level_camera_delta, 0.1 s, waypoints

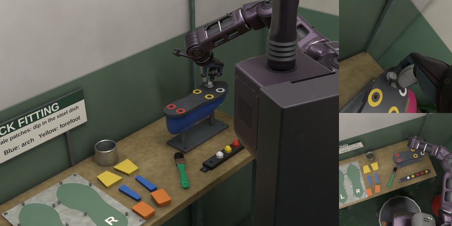R 94 798 1557, 0 100 0, 57 0 82, 10, tips 13 23 104, 13 54 105, 6 38 53, -8 36 47, -19 35 43. Base. Camera 959, -2 50 86, 100 5 0

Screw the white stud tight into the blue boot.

R500500499500514500501t501499500i500502500m500500499r500499500l500500500 B500500500
